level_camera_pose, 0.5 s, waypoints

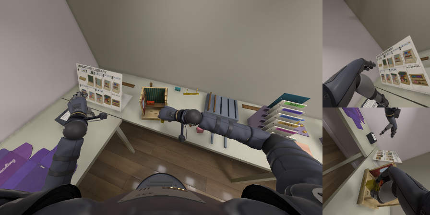R 14 552 351, -12 89 45, -95 -23 21, 7, tips 15 31 124, 16 61 125, 7 45 64, -10 41 58, -21 41 52. L -397 455 375, -27 77 58, 32 64 -69, 96, tips 15 12 123, 21 -106 124, 4 -106 125, -13 -107 122, -28 -104 102. Base. Head 0 52. Camera 671, 0 79 62, 100 0 0
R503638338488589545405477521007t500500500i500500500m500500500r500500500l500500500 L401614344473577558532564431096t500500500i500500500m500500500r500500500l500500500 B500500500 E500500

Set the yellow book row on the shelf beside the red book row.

R494635343509588546425475562000t501508498i501494499r500500501
